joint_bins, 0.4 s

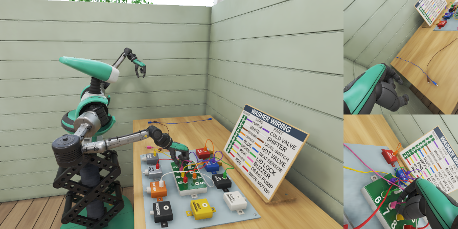R joints 115 117 -103 122 78 -51 -6, 409 -490 75, 13 -17 -98, 98 18 10, 0, tips 14 38 124, 16 57 125, 7 44 75, -10 40 66, -21 39 60. L joints 135 78 -76 91 109 -101 -8, 421 387 380, 0 -1 -100, -85 52 0, 16, tips 15 -25 124, 16 -68 125, 7 -43 74, -10 -40 65, -21 -39 60. Torso joints 205. Base. Camera 86 -1236 594, 33 89 -32, 94 -35 0

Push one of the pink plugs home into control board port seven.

127 128 124 127 127 132 127 0 128 137 125 130 121 126 128 128 124 128 128 125 128 128 124 128 127 128 128 128 128 128 41 128 128 128 128 128 128 128 128 128 128 128 128 128 128 128 127 128 128 128
